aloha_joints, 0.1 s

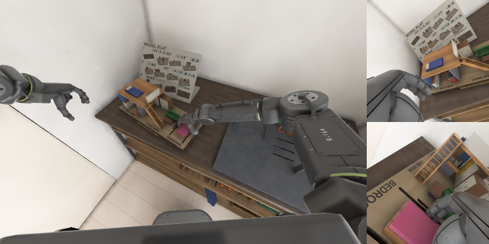R joints 80 28 -116 87 61 -22 29, 542 -37 47, 2 2 -100, 63 77 3, 43, tips 12 11 104, 19 66 105, 5 66 105, -8 36 47, -18 35 42. L joints 111 86 -97 129 79 -69 35, 441 312 328, 0 0 -100, -99 17 0, 60, tips 13 -3 105, 20 -75 105, 5 -75 105, -8 -33 56, -18 -33 50. Torso joints 757. Base. Camera 128 -3 640, 61 -4 -79, -6 -100 0
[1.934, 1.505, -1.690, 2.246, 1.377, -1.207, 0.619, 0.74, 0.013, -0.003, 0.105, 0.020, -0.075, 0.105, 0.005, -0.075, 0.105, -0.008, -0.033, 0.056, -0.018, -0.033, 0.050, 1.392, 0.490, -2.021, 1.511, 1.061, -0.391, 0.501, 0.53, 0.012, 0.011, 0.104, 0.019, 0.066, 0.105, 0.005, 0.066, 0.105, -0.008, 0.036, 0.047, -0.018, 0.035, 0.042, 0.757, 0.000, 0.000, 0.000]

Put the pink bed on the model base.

[1.934, 1.505, -1.690, 2.246, 1.377, -1.207, 0.619, 0.74, 0.013, -0.003, 0.105, 0.020, -0.075, 0.105, 0.005, -0.075, 0.106, -0.008, -0.033, 0.056, -0.018, -0.032, 0.050, 1.391, 0.491, -2.020, 1.510, 1.059, -0.390, 0.503, 0.36, 0.012, 0.013, 0.104, 0.019, 0.065, 0.105, 0.005, 0.065, 0.105, -0.008, 0.036, 0.046, -0.018, 0.035, 0.042, 0.757, 0.000, 0.000, -0.001]
